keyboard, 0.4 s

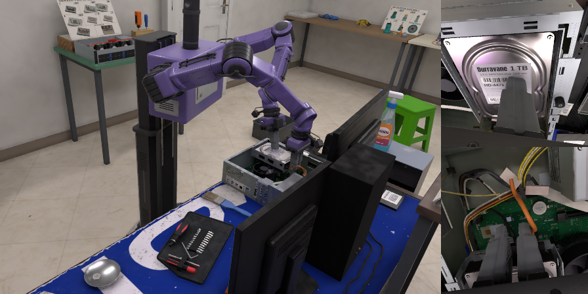R 335 704 1146, 3 100 -2, -67 0 -74, 13. L 266 676 1240, 20 93 -30, 85 -1 53, 0. Base. Camera 1532, 3 49 87, 100 -7 0

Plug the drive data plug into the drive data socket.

R> a2 w2 z15 L> r4
